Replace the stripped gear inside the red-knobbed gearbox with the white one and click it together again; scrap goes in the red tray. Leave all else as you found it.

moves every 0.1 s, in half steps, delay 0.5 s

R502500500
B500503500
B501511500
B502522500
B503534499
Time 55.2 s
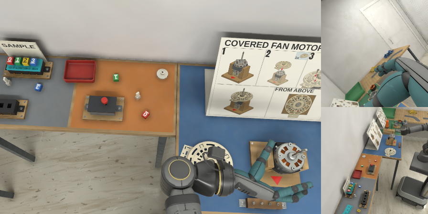C569 R564635273581503558558500419080t513490603i518589604m503590605e520624191

B504545499
B505554499
B506562499
B507567499
B507571499
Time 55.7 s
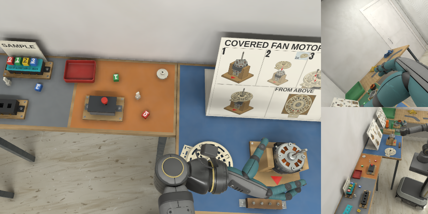C569 R559635275581503558558501419080t513490603i518589604m503590605e516624193

B507573499
B506573499
B506570499
B506566499
B506559499
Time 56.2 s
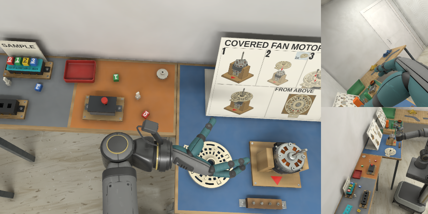C569 R532635286582503558558500418080t513490603i518589604m503590605e491624203

B505551499
B504541499
B503531499
B501519500
hold
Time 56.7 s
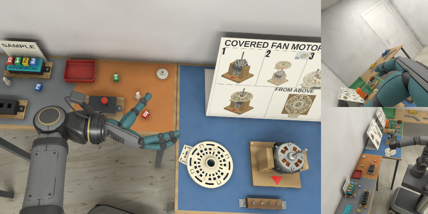C569 R500635299582503558558500418080t513490603i518589604m503590605e459624216

hold
hold
hold
hold
hold
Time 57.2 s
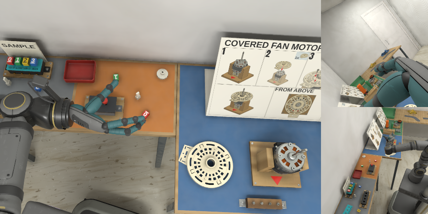C569 R485635306582503557557500418080t513490603i518589604m503590605e441624223

hold
R502502500
R502510500e500510500
R502524500e500524500
R502542500e500540500
R502558502e500550502
R502564502e500556502
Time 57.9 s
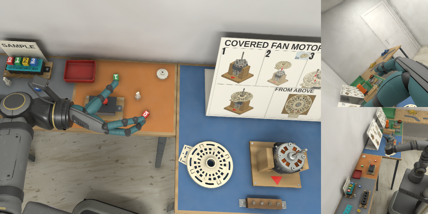C569 R485635305582503557557500418080t513490603i518589604m503590605e441624223

R502564502e500558502
R502560500e500558500
R502560500e500558500
R502558500e500558500
R502556500e500558500
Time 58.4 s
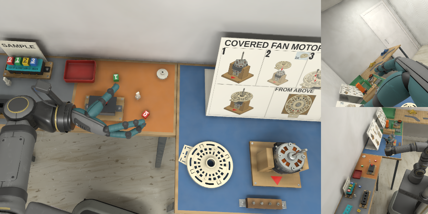C569 R485641305582503557557500418080t513490603i518589604m503590605e441628223

R502556500e500558500
R502556500e500558500
R502552500e500558498
R502542500e500556498
R502526500
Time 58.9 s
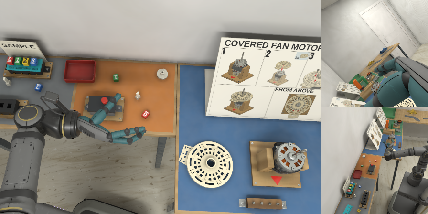C569 R485653305582503557557500418080t513490603i518589604m503590605e441640224

hold
hold
hold
hold
Ri499500500m500496500
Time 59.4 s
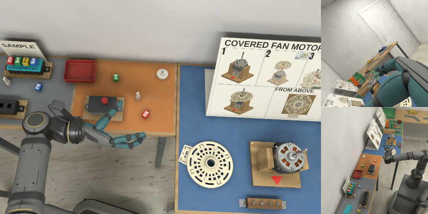C569 R485664305582503557557500418080t513490603i518589604m503590605e441651224

Ri498500500m500476497
Ri496500500m501455480
Ri496500500m501455466
Rm501473462
Rm501490477
hold
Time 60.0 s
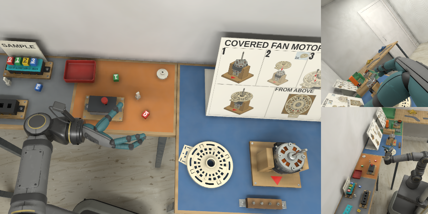C569 R485665305582503557557500418080t513490603i517589604m503587605e441653223

Rm500500497
R501500504500498500500t500502501i500498501m500500498
R507500521494484499500t500504501i500495501
R513500543488466496500t500505501
R518498562481448495500t500505501i500495500
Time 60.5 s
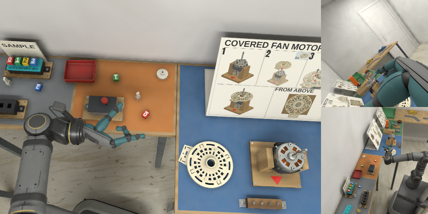C569 R485665305582503557557500418060t513490603i513588604m505537565e441653223

R517498570477434492500
R515498569475428492500t500503500
R511498567475424492500t500503500
R508498562473422493500t500503501i500495501m500500499
R503498557473422492500t500498499i499500500m500500499
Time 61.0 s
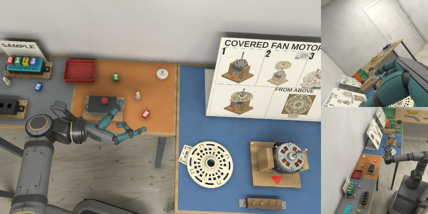C569 R486665309576505565565497424054t513493604i513583605m505536563e441653223

R500500549473422492500t500500499m500501500
R495504540473422492500i500503500m500500501
R493514533473422492500
R492522527475422492500
R491532521475426492500
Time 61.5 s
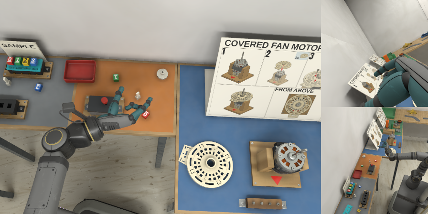C569 R488665323538515591592484464047t513498605i513578606m505536562e441654213

R490542514475428494500
R488556512473428493500
R489568516473426493500
R489580520471424493500
R488588522471424493500
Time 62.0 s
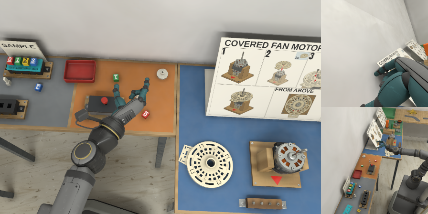C569 R485667331490531595595476518048t513498604i513581606m505537563e442655207

R486594524473424492500
R486600526473424492500
R490608527475424492500
R489614529473426492500
R492614523475430492500
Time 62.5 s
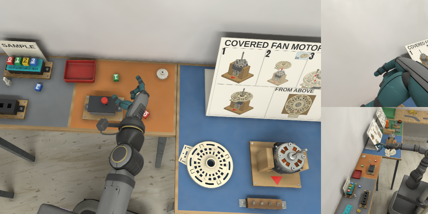C569 R481679334450548572574480564048t513498604i513581606m505536563e463659206

R493608519475438492500
R496584512481454493500
hold
hold
R500504500
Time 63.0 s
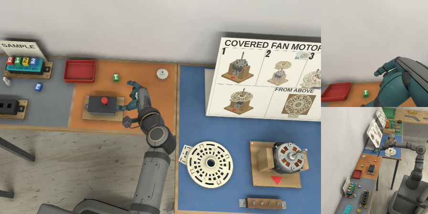C569 R478699337426560530531491595048t513498604i513581606m505536563e482667221

hold
hold
R483522507500498500500
R466544513
R450564518502496502500
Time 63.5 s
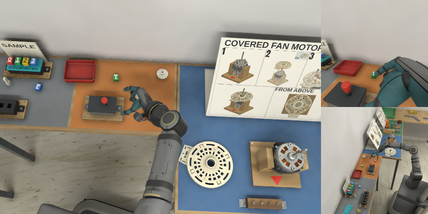C569 R477712338424564504506500600048t513498604i513581606m505536563e490677235

R449568516
R449564512
R456556507
R469538503
hold
R494508499
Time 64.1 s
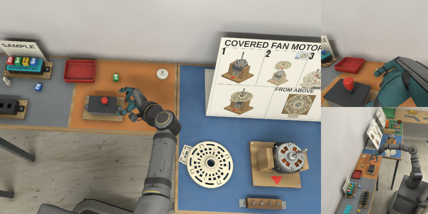C569 R472719340423564504505500600048t513498604i513581606m505536563e491678236

hold
hold
hold
Rt500507500i500496499
Rt500512500i500490499
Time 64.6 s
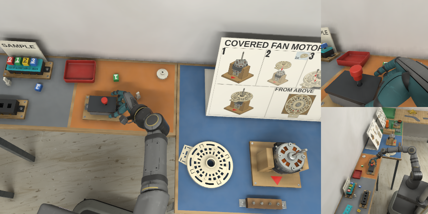C569 R465728341423564504504500600048t513498604i513581606m505536563e493681238

Rt500513500i500489500
Rt500501500i500498500m500500499
Rt500506500i500494500
Rt501515499i501485499m500500497
Rt501523498i501478498
Rm500500497
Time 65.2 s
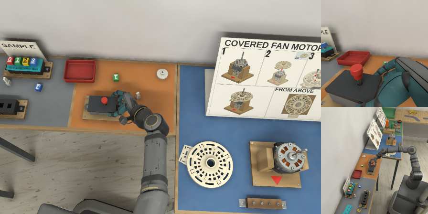C569 R465728341423564504504500600037t513505604i513574605m505536563e493681238

R500496500t501524497i502477497m500500497
R500492500
R500488500m500500497
R500484500
R502482500e489488502
R502484500t503524496m500500498e489488502
R502474500e488486500
R500454500
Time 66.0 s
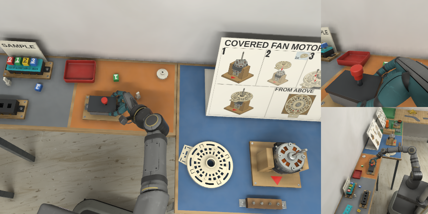C569 R465728341423564504504500600034t512507605i513572605m505537558e493681238

R484436501m500501498
R453430502
R418442503
R390466504
R376492504
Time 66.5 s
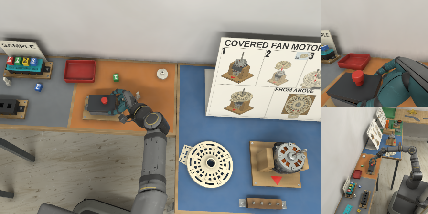C569 R465724341423564504504500600034t512508605i513572605m505537555e491679238

R373512506
R388532504
R410554503
R439568500501500496500
R464572500500500488500
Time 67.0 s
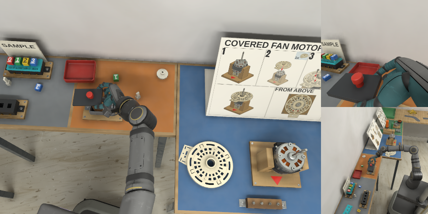C569 R453713342423564504504500600035t512508604i513572605m505538553e486673237

R478562500500500476500
R486548500500500465500
R486530500499500459500
R488514500499500459500
R490504500500500465500
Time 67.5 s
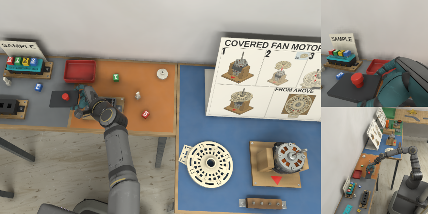C569 R434722343424564503504500600035t512508604i513572605m505538553e483672240

hold
hold
hold
hold
Rt502518498i501482498
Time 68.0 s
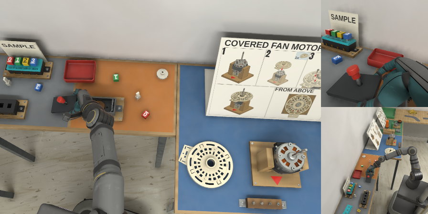C569 R431730343440580503504500600035t513508604i513572605m505538553e475667243

Rt500506500i500494500
Rt500499500i500501500
Ri500501500
Rt499499500i500502500
Rt500498500i500502500
Rt500493500i500505500m500500501
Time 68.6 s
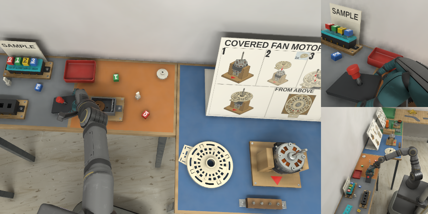C569 R431730343446584503504499600035t513507604i513572605m505538553e470664243

Ri500505500m500499505
Rt500496500i500503500m500500505
Rm500500505
R502496500m500500505
R504478501
R508456499
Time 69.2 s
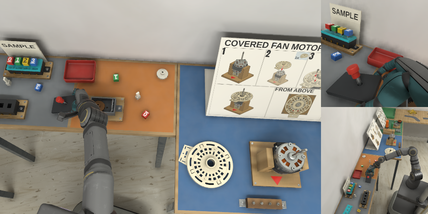C569 R431730343446584503504499600043t513501605i513578605m505538553e470664243

R510438500m500500501e473480479
R510434500m500500501e471480481
R506452499e478486486
R504472501
hold
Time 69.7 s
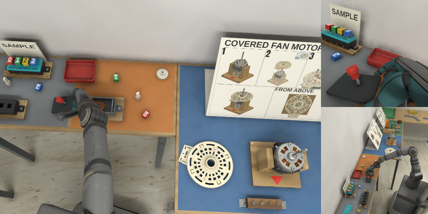C569 R431729343446584503504499600047t513499605i513579605m505537561e470664243

hold
hold
hold
R511502498498512502500t500505500i500494500
R519504497497526506500t500511500i500489500
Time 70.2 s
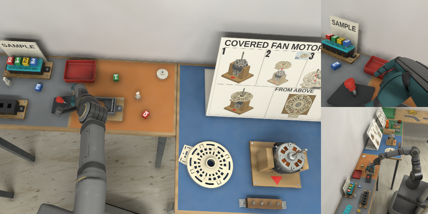C569 R432719343446584503504499600047t513499605i513579605m505537562e466661240

R527506494497540508500t500511500i500488500
R530506493496546510500t500510500i500488500
R532506491494550511500t500509500i500488500
R532506491494550511500t500508500i500488500
R532506491496552512500t500508500i500495500
R532506493498552510500t500506500i500497500
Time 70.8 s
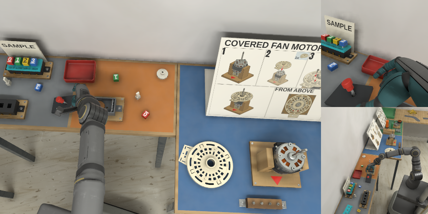C569 R434720343445583506511500599036t513506605i513572605m505537562e465660239

R530506493501552508500t500504499i501493498m500500499
R528506492501552506500t500501500i500498500m500499500
R526506492503552505500t500501500
R526504492506552501500t501509498i501494498m500500499
R524504492506552499500t500502500i499500500m500501500e417502488
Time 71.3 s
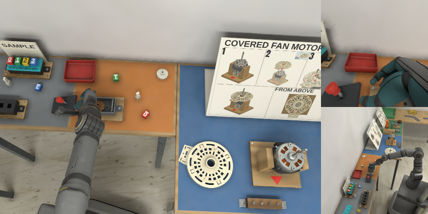C569 R440721342444579523543505590016t513518605i513557605m505537562e455656234

R521504493508552499500t500503499i500497499
R521506493508554499500t500508498i501492498m500500499
R521508493508554499500t500499501i500503501m500500501
R521508493508554499500t499497501
R521508493508552499500m500500501
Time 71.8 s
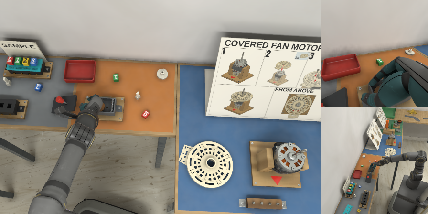C569 R445722341452577543572506570006t513525604i514551604m505536562e442654230

R519506495508548499500
R517504497508544499500
R512504498504530499500
hold
hold
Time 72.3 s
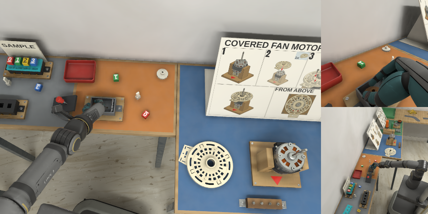C569 R450723340472574561592502540007t513525604i513553605m505537562e419658230

R502498500500502500500
hold
hold
R502500500
hold
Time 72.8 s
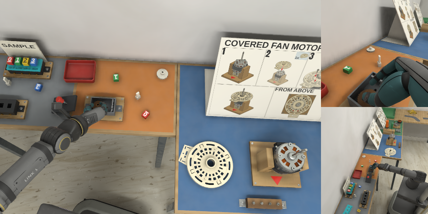C569 R453724339487572568598500518009t512524604i513555606m505537563e400670233

hold
R504500501
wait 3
R503510505
R503522509
R502532511
R501536508
R501526504
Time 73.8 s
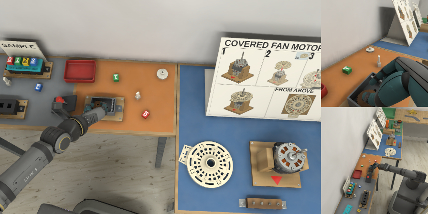C569 R453724339488572568598500517009t512524604i513555606m505537563e400670233

R502516500
hold
hold
hold
Rt500502500i500497500
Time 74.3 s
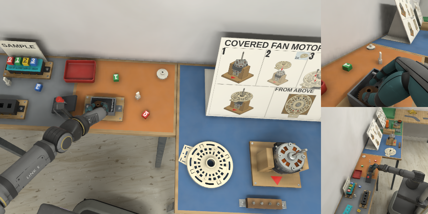C569 R453728341488572569598500517009t512524604i513555606m505537563e400671236

Rt500505500i500495500
Ri500494500
Rt500504500i500494500
Rt501500500i500497500
Rt501504499i501494498m500500499
Rt501509497i502491496m500500497
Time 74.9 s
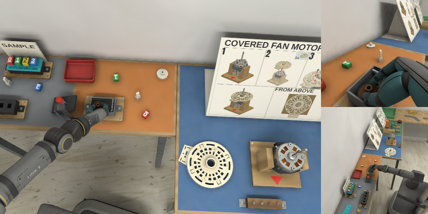C569 R453730341488572568598500517008t512525604i513553606m505537562e400671237

Rt501512496i502490495
R502494500i502491496m500500497
R502472500i501490497m500500497
R502442502
R498410510500496500500m500500497
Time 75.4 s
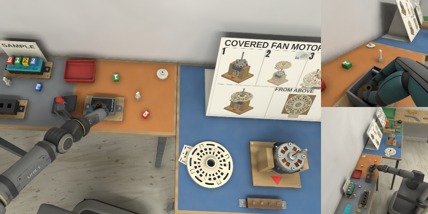C569 R453730341488572568598500517003t513527605i513549606m505537562e400671236

R490394523500490500500
R474416557500478500500
R457454590500466500500i502488496m500500498
R443496614500456500500
R437524623502450500500
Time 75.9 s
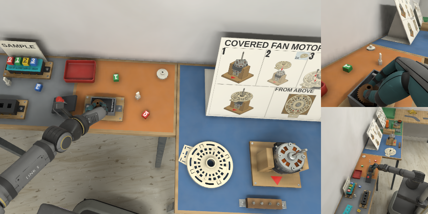C569 R453725341488572569598500517002t513529604i513549606m505537557e400671235

R435540625502450500500i502489496m500501498
R438546619504452503500
R449552601504460503500
R461556577504468503500
R478544545502480502500
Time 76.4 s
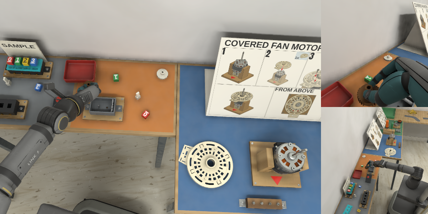C569 R446714354476573564594500535002t513528604i513549606m505537554e407666239

hold
hold
hold
hold
R502500500
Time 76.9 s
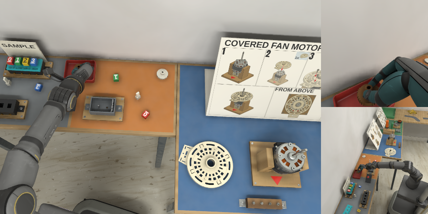C569 R435724375459572555580500560003t513528604i513548606m505538553e421667257

R502508500
R500522500
R500536500
R500544500
R502540500
hold
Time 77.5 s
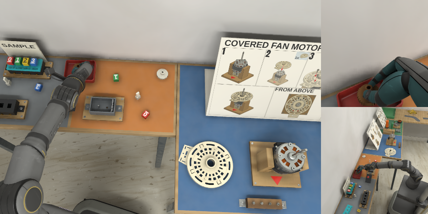C569 R434726376456572554578500562003t513528604i513548606m505538553e424668260

hold
hold
hold
Rt500505499i501495498
Rt499500500i499500500
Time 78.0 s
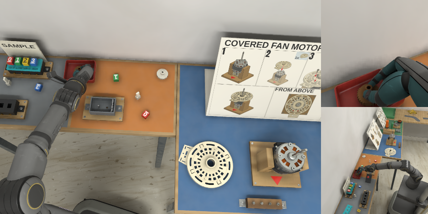C569 R434732377457572554578500562003t513528604i513548606m505538553e425670262

Rt500499500i500501500
Rt500499500i500501500
Rt500498500i500502500
Rt500497500i500503500
Rt500492500i500509500m500498503
Rt499491500i499507500m500499503
Rt499491500m500499506
Rt499494500m500500505
R504484499t499500500i500502500m500500503
R510456500t500504500m500500502
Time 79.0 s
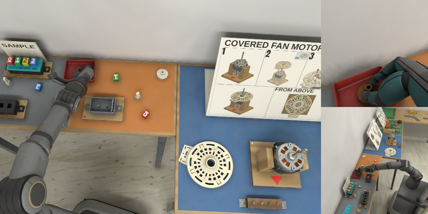C569 R434734377456572554578500562007t513525604i513551606m506538553e426670262

R535438498500506500500m500500502
R574438496500514500500i500499500
R610458494500520500500m500500502
R635478494500524500500
R645492493500526500500
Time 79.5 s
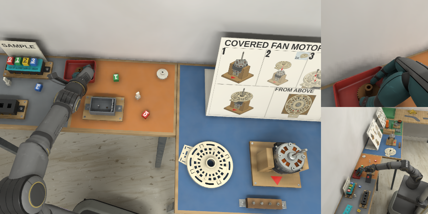C569 R434733377456572554578500562019t512515604i513558606m506536559e426670262

R647500492500526500500
R647502492500526500500
R647502492500526500500
R647502492500526500500
R647504492500526500500
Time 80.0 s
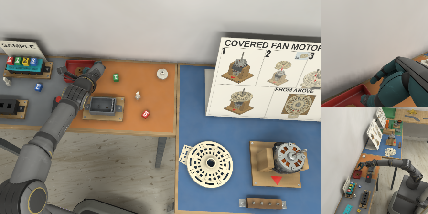C569 R448724376461572558583500555015t513520604i513558606m506536562e428668260

R647504492500526500500
R647504494500526500500
R635510494500524498500
R614520494500520498500
R582522495500516498500
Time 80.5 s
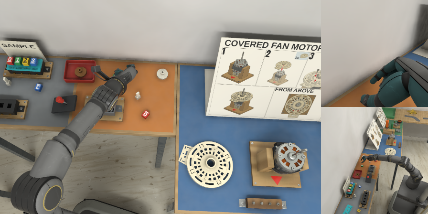C569 R477724374472572564592501540015t513520604i513558606m506536562e436669264

R547518498502510500500
R520508499
R506502499
hold
hold
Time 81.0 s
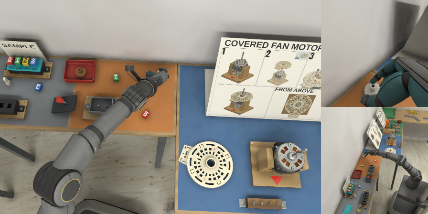C569 R504726373483572567597500524015t513520604i513558606m506536562e445674270

hold
hold
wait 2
R500498500
hold
hold
